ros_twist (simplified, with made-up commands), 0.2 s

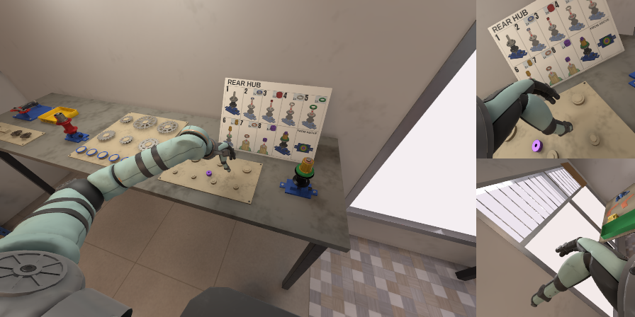R 346 -274 588, 96 27 9, 28 -96 -4, 81, tips 13 -10 103, 18 89 104, 3 90 105. L 516 200 89, 4 -34 -94, -99 -13 1, 47, tips 12 -9 105, 20 -69 105, 5 -69 106. Base. Head 18 41. Camera 110 27 548, 67 24 -70, 31 -95 -2

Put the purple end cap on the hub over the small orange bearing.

right_twist: {linear: {x: 0.000, y: 0.000, z: 0.000}, angular: {x: 0.00, y: 0.00, z: 0.00}}
right_gripper: {position: 0.081}
right_thumb: {thumb_x: 0.000, thumb_y: 0.000, thumb_z: 0.000}
right_index: {index_x: 0.000, index_y: 0.000, index_z: 0.000}
right_middle: {middle_x: 0.000, middle_y: 0.000, middle_z: 0.000}
left_twist: {linear: {x: -0.012, y: 0.171, z: -0.072}, angular: {x: 0.70, y: 0.12, z: 0.16}}
left_gripper: {position: 0.047}
left_thumb: {thumb_x: 0.000, thumb_y: 0.000, thumb_z: 0.000}
left_index: {index_x: 0.000, index_y: 0.000, index_z: 0.000}
left_middle: {middle_x: 0.000, middle_y: 0.000, middle_z: 0.000}
cmd_vel: {linear: {x: 0.000, y: 0.000}, angular: {z: 0.00}}
head: {pan: 0.00, tilt: 0.00}
